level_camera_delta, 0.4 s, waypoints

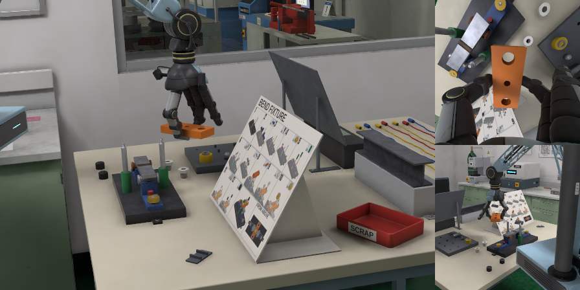R -102 464 1817, -1 100 0, 59 1 80, 51, tips 0 -39 175, 30 103 173, 0 35 178, -30 103 173. Base. Camera 642, -1 27 96, 100 4 0

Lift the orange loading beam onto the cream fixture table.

R553596526500546498485t500538486i500505497m500447474r500505497 B500500500
